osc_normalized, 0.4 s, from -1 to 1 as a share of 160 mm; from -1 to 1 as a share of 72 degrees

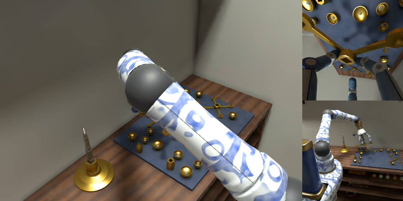R 528 -240 173, -21 -37 -91, 83 -56 4, 49, tips 0 -37 150, 7 7 147, -44 25 147. Base. Camera 54 382 802, 53 -60 -60, -77 -64 -3

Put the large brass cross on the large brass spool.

[0.167, 0.437, 0.290, 0.006, -0.028, 0.249, 0.52, 0.000, 0.000, 0.000, 0.000, 0.000, 0.000, 0.000, 0.000, 0.000, 0.000, 0.000, 0.000]
